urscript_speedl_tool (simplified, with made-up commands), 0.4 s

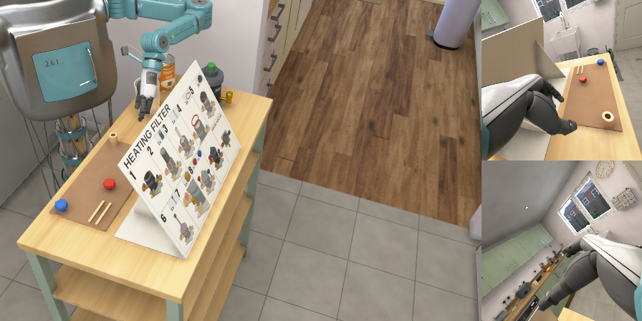R -670 601 938, 99 6 -11, -10 -14 -98, 96, tips 15 -12 123, 21 106 124, 4 106 125. L -247 977 1182, -31 94 -12, -29 2 96, 31, tips 15 -15 125, 15 -78 125, 6 -44 74. Base. Camera 1126, 6 70 71, 100 -8 0

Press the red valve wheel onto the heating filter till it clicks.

right: speedl(in_tool([0.000, 0.000, 0.000, 0.00, 0.00, 0.00]), a=5)
right: rq_move(0)
right: set_thumb([0.000, 0.000, 0.000])
right: set_index([0.000, 0.000, 0.000])
right: set_middle([0.000, 0.000, 0.000])
left: speedl(in_tool([0.109, -0.170, 0.134, 0.15, 0.04, -0.52]), a=5)
left: rq_move(173)
left: set_thumb([0.000, 0.000, 0.000])
left: set_index([0.000, 0.000, 0.000])
left: set_middle([0.000, 0.000, 0.000])
set_base([0.000, 0.000, 0.000])
